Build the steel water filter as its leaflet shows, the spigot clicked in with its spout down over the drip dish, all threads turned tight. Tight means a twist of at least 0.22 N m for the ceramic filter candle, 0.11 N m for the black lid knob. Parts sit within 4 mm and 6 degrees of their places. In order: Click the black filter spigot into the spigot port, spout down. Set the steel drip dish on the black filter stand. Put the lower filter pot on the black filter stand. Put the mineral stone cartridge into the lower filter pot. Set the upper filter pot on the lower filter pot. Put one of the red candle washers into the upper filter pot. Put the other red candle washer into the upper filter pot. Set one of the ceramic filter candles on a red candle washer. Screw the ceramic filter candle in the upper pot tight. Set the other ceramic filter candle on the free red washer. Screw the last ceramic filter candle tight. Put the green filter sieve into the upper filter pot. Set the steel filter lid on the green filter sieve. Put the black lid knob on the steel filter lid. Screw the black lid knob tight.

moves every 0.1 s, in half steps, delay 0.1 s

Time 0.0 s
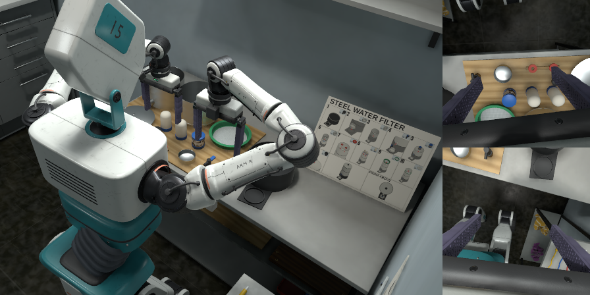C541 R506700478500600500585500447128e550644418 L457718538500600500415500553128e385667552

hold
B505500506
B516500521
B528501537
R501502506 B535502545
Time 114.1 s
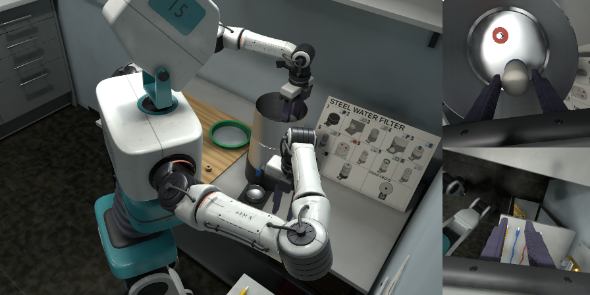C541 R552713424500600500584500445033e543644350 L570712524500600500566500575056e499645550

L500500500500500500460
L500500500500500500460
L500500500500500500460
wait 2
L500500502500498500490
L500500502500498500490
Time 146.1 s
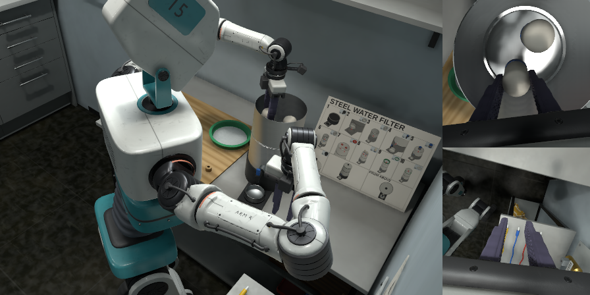C541 R552713424500600500584500446033e543644350 L552712532499600500513500401046e485643565

L500504500498588500500
L500504500498602500500
L500504500498604500500
L500504500498604500500e502508502
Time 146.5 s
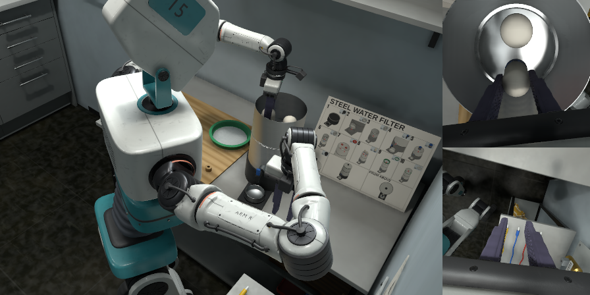C541 R552713424500600500584500446033e543644350 L552712532499600500462500407046e485645565

L500504498498604502500
L500504498496604501500
L500504500496600501500
L500504500498576502500
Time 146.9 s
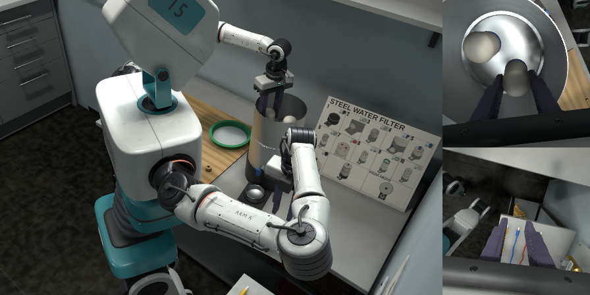C541 R552713424500600500584500446033e543644350 L552712532500600501404500471046e485647566

L500504500498548502500
L500504500498536502500
L500504500498536502500
L500504500497536503500
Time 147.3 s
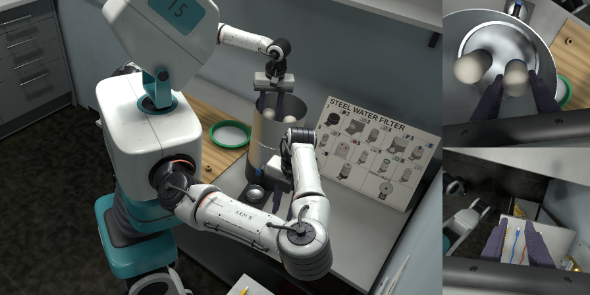C541 R552713424500600500584500445033e543644350 L552712532500600501400500505046e486648566

L500504500497538503500
L500504498497564503500e502502498
L500504498497590503500
L500504500497600503500
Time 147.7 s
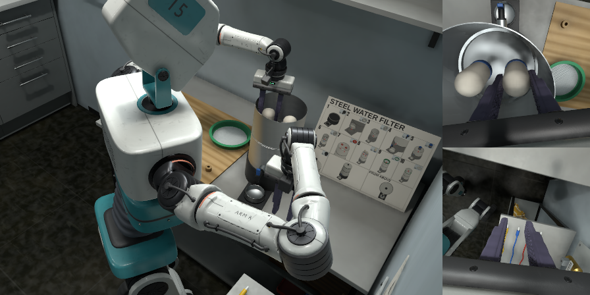C541 R552713424500600500584500446033e543644350 L552712532500600501409500541046e486649567

L500504500497604503500
L500504500497604503500
L500504500499604504500
L500504500500604502500e502504498
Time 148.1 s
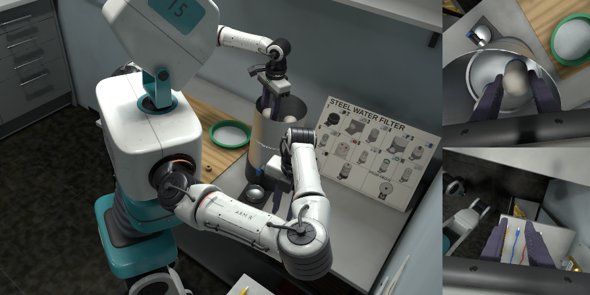C541 R552713424500600500584500446033e543644350 L552712532500600500464500593046e486651567

L500504500500596502500
L500504500500560502500
hold
L500504500500504502500
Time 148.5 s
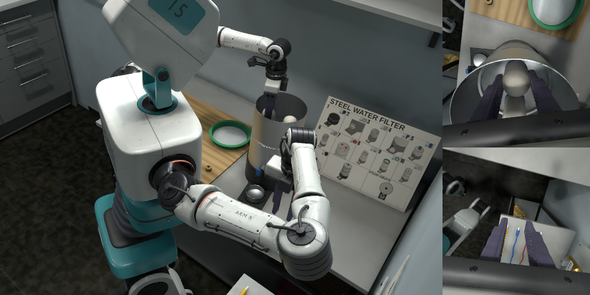C541 R552713424500600500584500445033e543644350 L552712532500600500527500596046e486652567

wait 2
L500502500500500502510
L500500500
hold
L500500500500492502500
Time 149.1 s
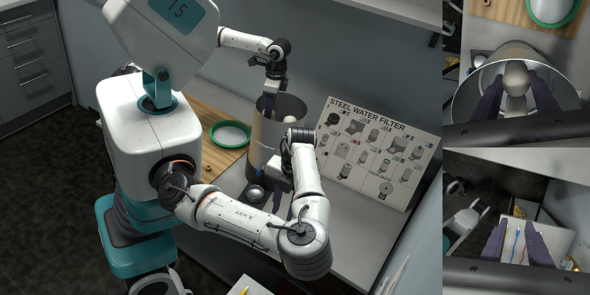C541 R552713424500600500584500445033e543644350 L552712532500600500529500596046e486652567

L500500500500454502500
L498500500500414500500
L498500500502396500500
L500500500502394500500e501486496
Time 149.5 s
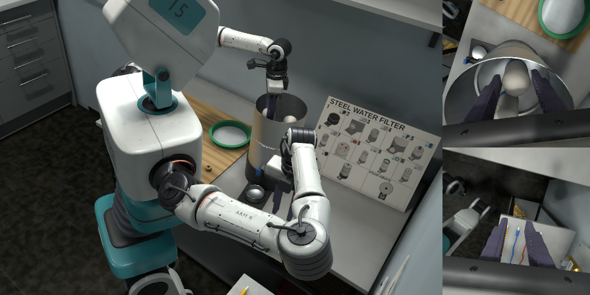C541 R552713424500600500584500445033e543644350 L552712532499600500495500600056e486652567

L502500498500394500500
L500500498500392500500
L500500500500392500500
L500500500500394500500
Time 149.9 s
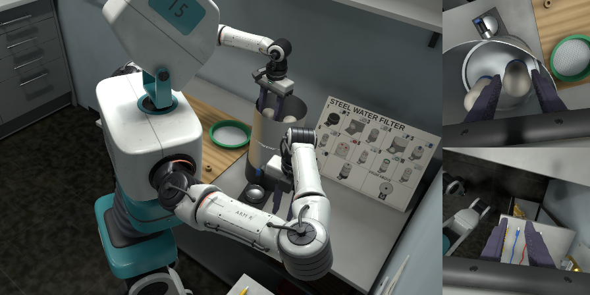C541 R552713424500600500584500446033e543644350 L552712532499600500417499556056e486650566

L500500500500394500500e496486499
L500500500500394500500
L500500500500394500500
L500500500502392500500
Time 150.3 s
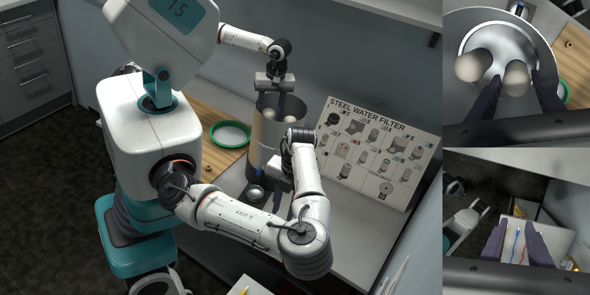C541 R552713424500600500584500446033e543643350 L552712532499600500401499488056e486647566

L500500500502392500500
L500500500500394500500e497486497
L500500500500394500500
L500500500502394500500
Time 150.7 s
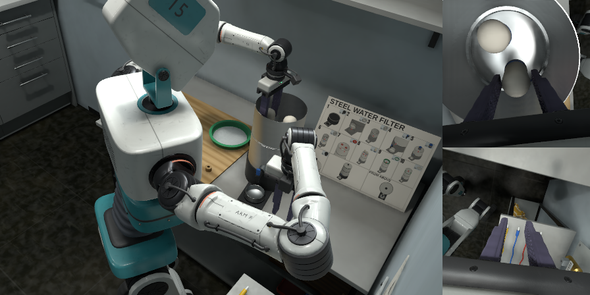C541 R552713424500600500584500445033e543644350 L552712532499600500442499419056e485645566

L500500500502394500500
L500498500500394498500
L500500500500392498500e497482495
L500500500502392500500
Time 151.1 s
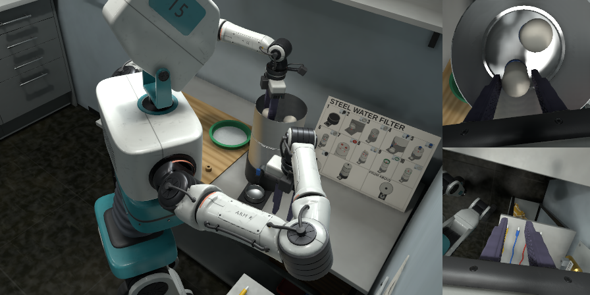C541 R552713424500600500584500445033e543644350 L552712532499600500530500404056e485642565

L500498500502394500500
L500500500500394500500
L500500500500394500500
L500500500500394500500e500480492
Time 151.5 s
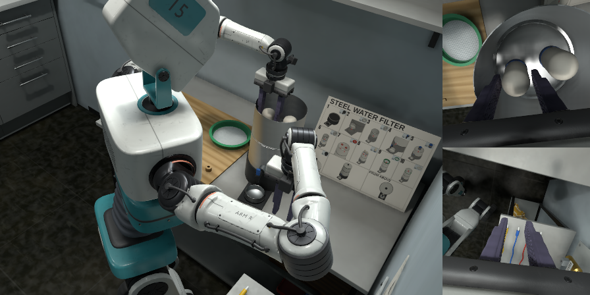C541 R552713424500600500584500445033e543644350 L552712532499600500585500448056e484639564

L500500500502394500500
L498500500502394500500
L500500500500392500500
L500500500500400500500
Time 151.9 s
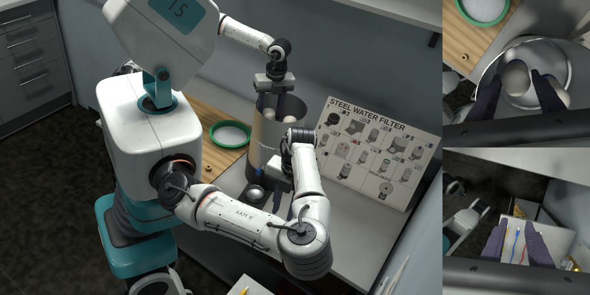C541 R552713424500600500584500446033e543644350 L552712532499600500596501527056e484635562

L500500500500440500500
L500500500500480500500
hold
hold
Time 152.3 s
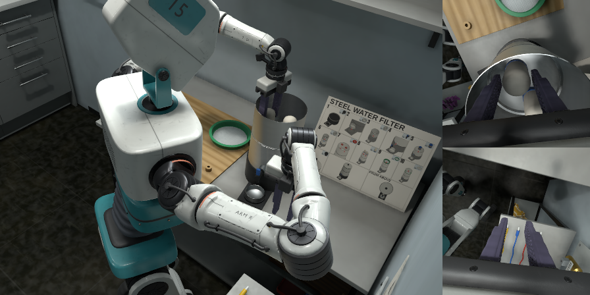C541 R552713424500600500584500446033e543644350 L552712532499600500573500569056e484633561

L500500500500500500460
L500500498500500500460
L500500500500500500460
L500500500
L500500500500500500460
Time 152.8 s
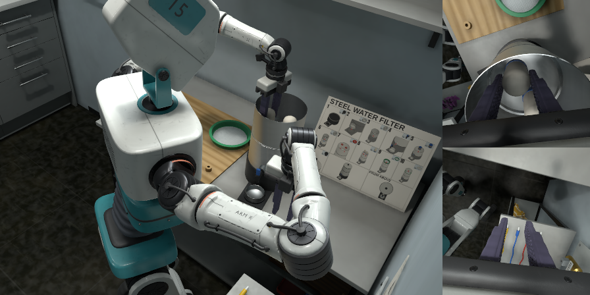C541 R552713424500600500584500445033e543644350 L552712532499600500573500569047e484633561

L500500500500500500490
L500500500500500500490
L500500500500500500490
hold
L500502500
L500504500500508500500
L500504500500546500500
L500504500500586500500
L500504500498604500500
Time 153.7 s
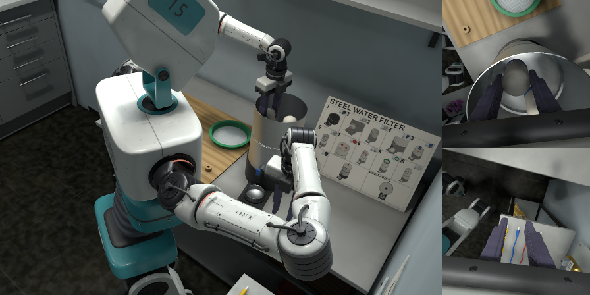C541 R552713424500600500584500446033e543644350 L552712532499600500582500557047e484634561

L500504500498606500500e501514506
L500504500498606502500
L500504500498608502500
L500504500498608502500
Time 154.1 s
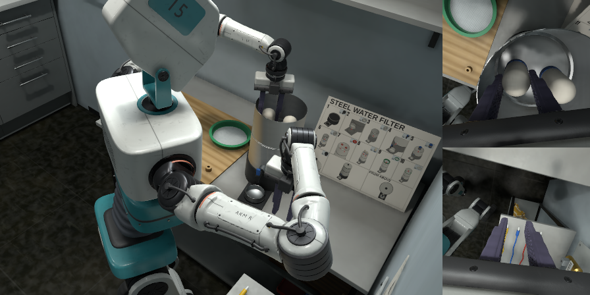C541 R552713424500600500584500445033e543644350 L552712532499600500598501481047e484637563

L500504500498608502500
L500504500498608502500
L500504500498606502500
L500504500498606502500e503512503
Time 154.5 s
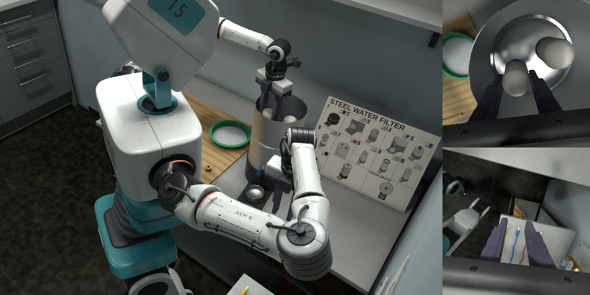C541 R552713424500600500584500445033e543644350 L552712532500600501553501415047e485641565

L500504500498608502500
L500504498498608502500
L500504498497608503500
L500504498499608504500
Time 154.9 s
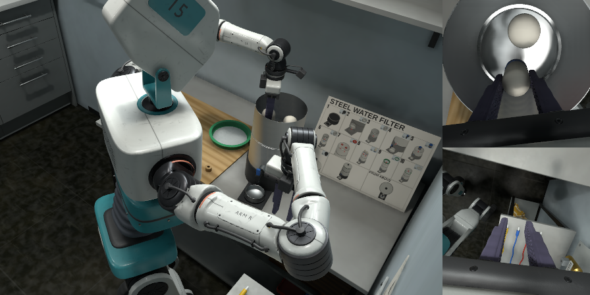C541 R552713424500600500584500446033e543644350 L552713533500600500475500403047e485644566

L500504500500606502500e504510501
L500504500499606504500
L500504500499608504500
L498504500500608502500
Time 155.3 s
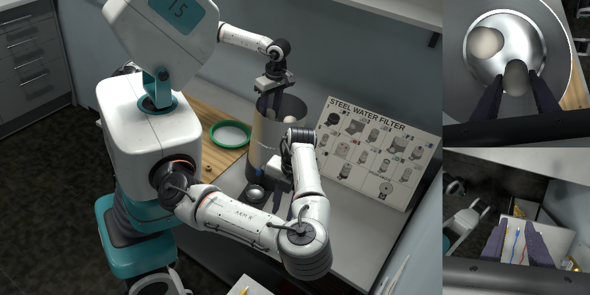C541 R552713424500600500584500445033e543644350 L552713532500600500412500452047e485647566

L498504500500606502500
L498504500500606502500e504506499
L498504500500608502500
L498504500500608502500
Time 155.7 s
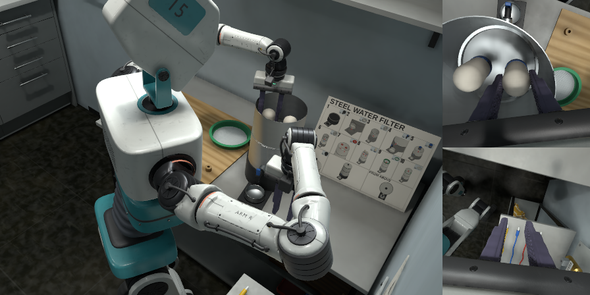C541 R552713424500600500584500446033e543644350 L552713532500600500405500531047e485649567

L498504500500606502500
L498504500500606502500
L498504500500608502500
L498504500500608502500e502504498
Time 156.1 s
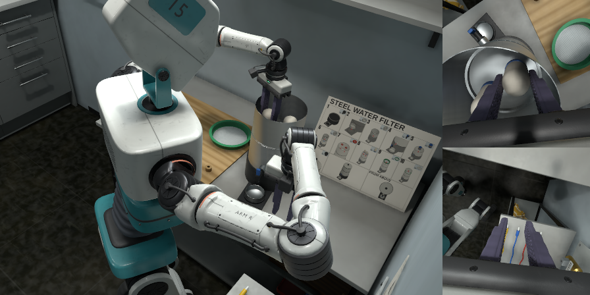C541 R552713424500600500584500446033e543644350 L552713532500600500457500590047e486652567

L498504502500600502500
L498504502500560502500
L498504502500520502500
hold
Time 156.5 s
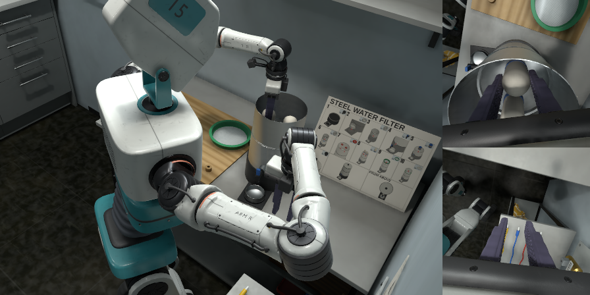C541 R552713424500600500584500445033e543644350 L552713532500600500524500597047e486653567

hold
L498502502500500502510
L498500502500500502509
hold
L498500502500492502500
L498500500502454502500
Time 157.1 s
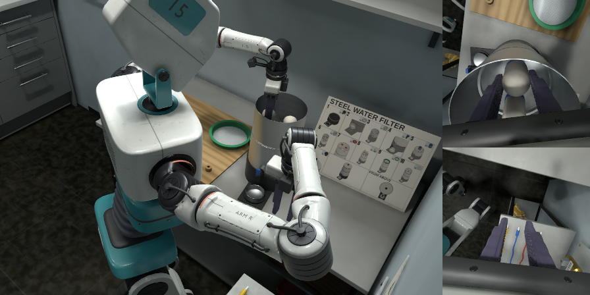C541 R552713424500600500584500445033e543644350 L552713532500600500524500597051e486653567

L500500500502414500500
L502500500500396500500
L500498500500394500500e498488500
L500498500500394500500
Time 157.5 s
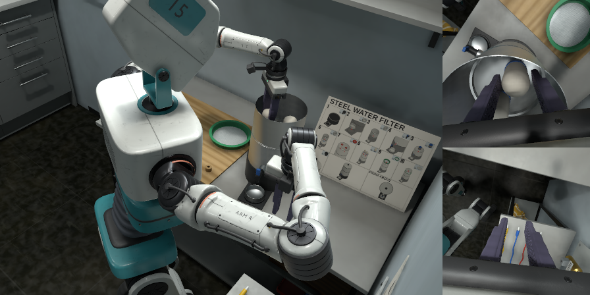C541 R552713424500600500584500446033e543644350 L552713532499600500470500595056e486652567

L500500498500394500500
L500502500502392500500
L500500500502392500500e499484496
L500500500500394500500
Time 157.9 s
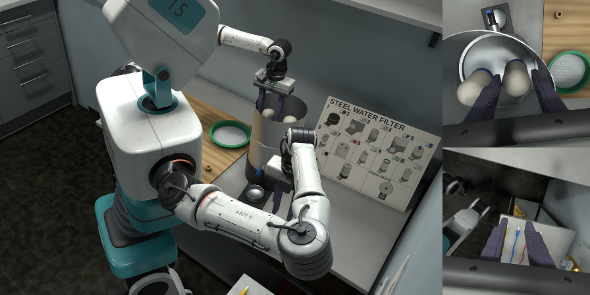C541 R552713424500600500584500446033e543644350 L552713532499600500406499533056e486649566

L500498500500394500500
L500500500500394500500
L500500498500394500500
L500500500502392500500
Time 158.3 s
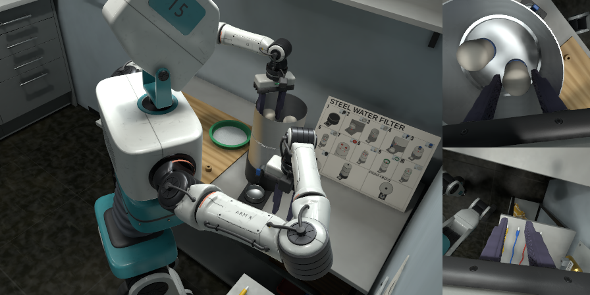C541 R552713424500600500584500446033e543644350 L552713532499600500407499463056e486647566

L500500500502392500500e497484497
L500500500500394498500
L500500500500394500500
L500500500502394500500
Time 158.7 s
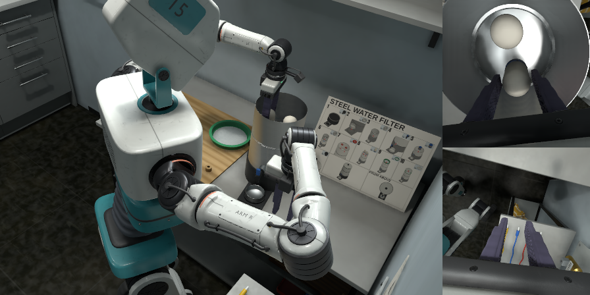C541 R552713424500600500584500445033e543643350 L552713532499600500474499404056e485644565

L500500500502394500500
L500500500500394500500e497482495
L500500500500392500500
L500498500502392500500
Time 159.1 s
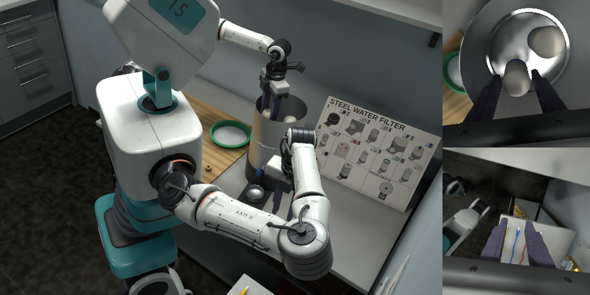C541 R552713424500600500584500446033e543643350 L552713532499600500544500410056e485642565

L500500500502394500500
L500500500502394500500
L498500500500394500500
L500500500500394500500e498480491
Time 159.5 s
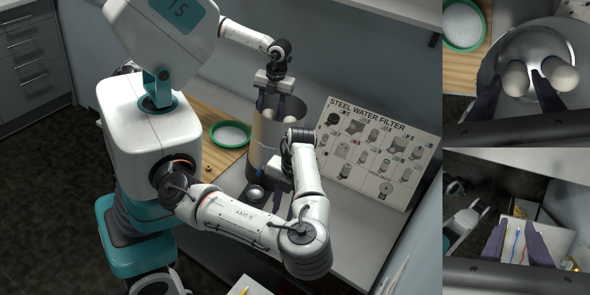C541 R552713424500600500584500446033e543643350 L552713532499600500596501471056e485639563

L500500500502394500500
L500500500502394500500
L500500500500400500500
L500500500500438500500
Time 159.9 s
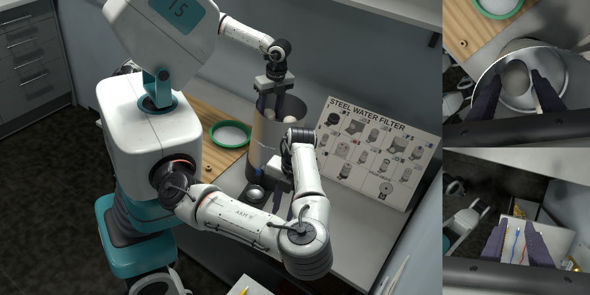C541 R552713424500600500584500445033e543643350 L552713532499600500581501558056e484634561

L500500500500480500500
hold
hold
L500500500500500500460
L500500500500500500460
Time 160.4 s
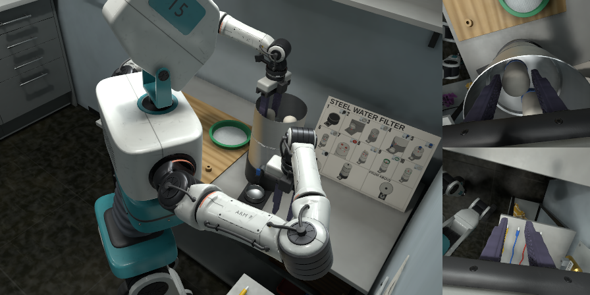C541 R552713424500600500584500446033e543643350 L552713532499600500569501572056e484633561

L500500500500500500460
hold
L500500500500500500460
L500500500500500500490
L500500500500500500490
L500500500500500500490
hold
L500502500
L500504500500526500500
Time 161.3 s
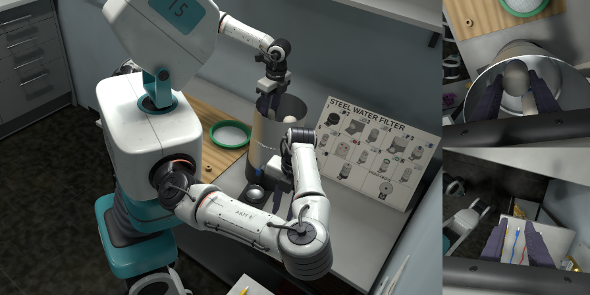C541 R552713424500600500584500446033e543643350 L552713532499600500569501572046e484633561

L500504500500568500500
L500504500500598500500
L500504500498608500500
L500504500498608500500e501514506
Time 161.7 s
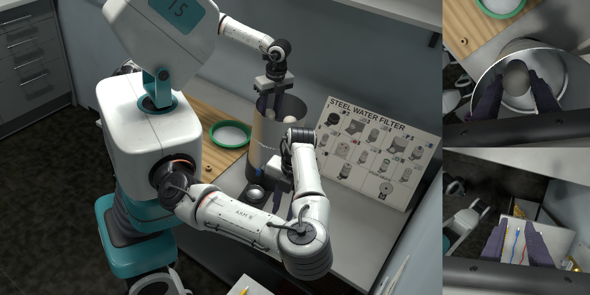C541 R552713424500600500584500446033e543643350 L552713532499600500594501535046e484636562

L500504500498608500500
L500504500498608502500
L500504500498608502500
L500504500498608502500
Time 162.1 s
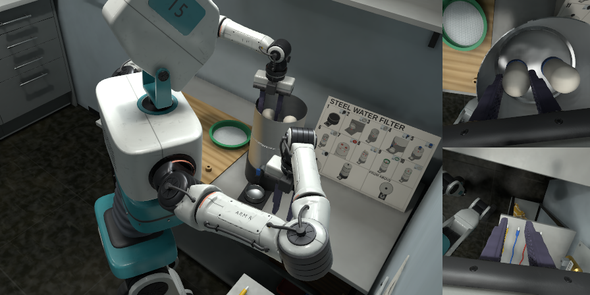C541 R552713424500600500584500445033e543644350 L552713532499600501590501455046e485639563

L500504500498608502500
L500504500498608502500
L500504500498608502500e503512503
L500504500498608502500
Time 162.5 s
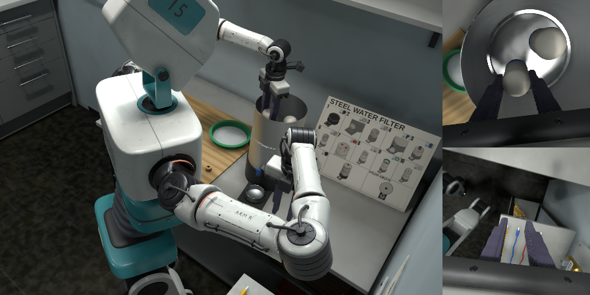C541 R552713424500600500584500445033e543644350 L552713532500600501518501402046e485643565

L500504500498608502500
L500504500497608503500
L500504500497608503500
L498504500498608502500e504510501
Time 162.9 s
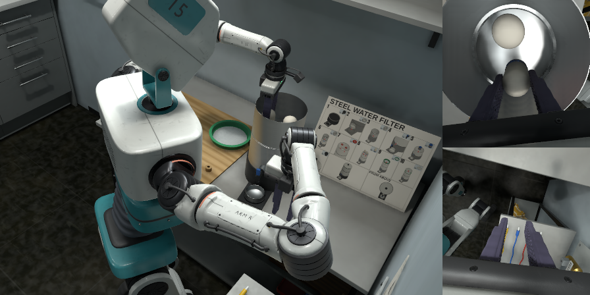C541 R552713424500600500584500446033e543644350 L552713532500600500449500414046e485646566

L498504500498606502500
L498504500499606504500
L498504500499608504500
L498504500499608504500
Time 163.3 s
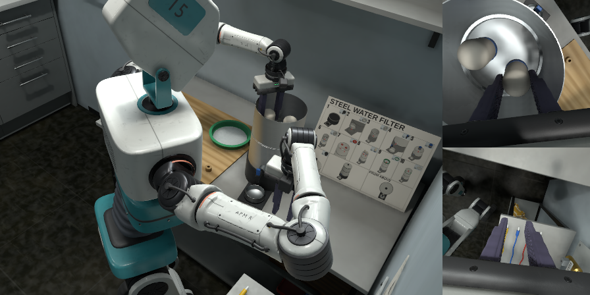C541 R552713424500600500584500446033e543644350 L552713532500600500401500489046e485649567

L498504500499608504500
L498504500499608504500e504508499
L500504500500608502500
L500504500500608502500
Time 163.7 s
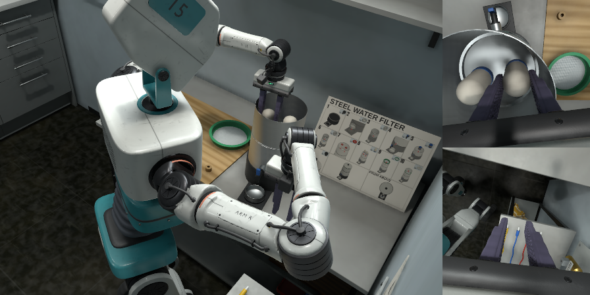C541 R552713424500600500584500446033e543644350 L552713532500600500418500557046e485650567

L500504500500606502500
L500504500500606502500
L500504500500608502500e502502498
L500504500500582502500
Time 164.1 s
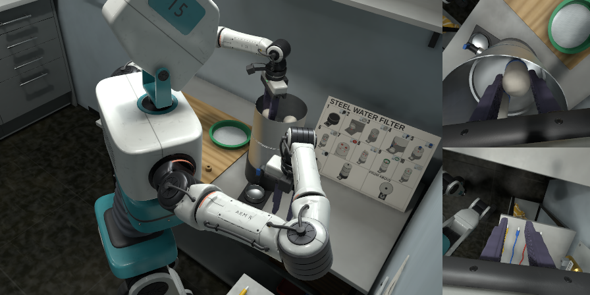C541 R552713424500600500584500446033e543644350 L552713532500600500486500599046e486653567

L500504500500538502500
hold
hold
L500502500502500502510
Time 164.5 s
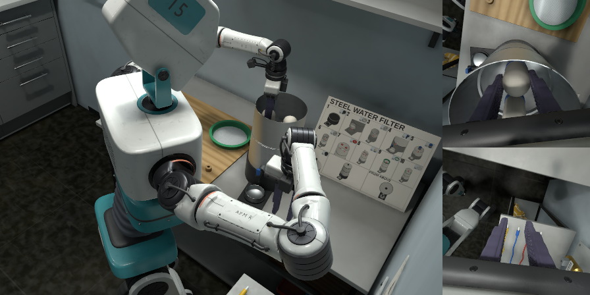C541 R552713424500600500584500446033e543643350 L552713532500600500524500597046e486652567

L500500500
hold
L500500500500492502500
L500498500500456500500
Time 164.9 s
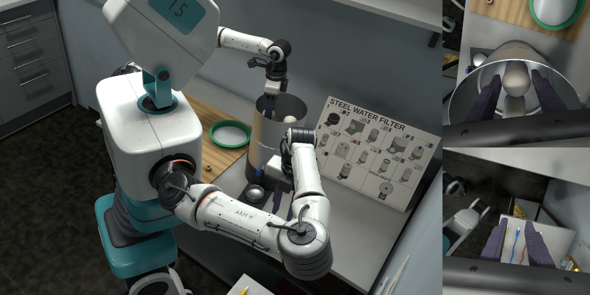C541 R552713424500600500584500445033e543643350 L552713532499600500524500597056e486652567

L500500502502418500500
L500500502502402500500
L500500500500398500500
L500498498500398500500
